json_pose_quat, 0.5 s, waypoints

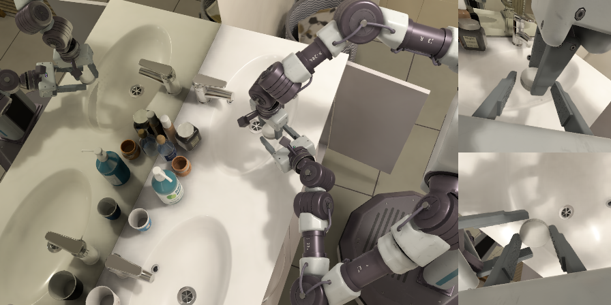R 561 43 935, -1 0 -100, 93 -36 -1, 53. L 549 51 936, 79 -49 -37, -53 -85 0, 67. Camera 236 623 2223, 28 -32 -90, -89 -45 -12
{"right": {"position": [0.561, 0.043, 0.935], "rotation": [0.002, -0.824, -0.566, 0.005], "gripper": 0.053}, "left": {"position": [0.549, 0.051, 0.936], "rotation": [0.152, 0.796, -0.227, 0.540], "gripper": 0.067}}

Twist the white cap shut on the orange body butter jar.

{"right": {"position": [0.559, 0.044, 0.935], "rotation": [0.001, -0.824, -0.566, 0.004], "gripper": 0.039}, "left": {"position": [0.553, 0.139, 0.935], "rotation": [0.110, 0.813, -0.161, 0.549]}}
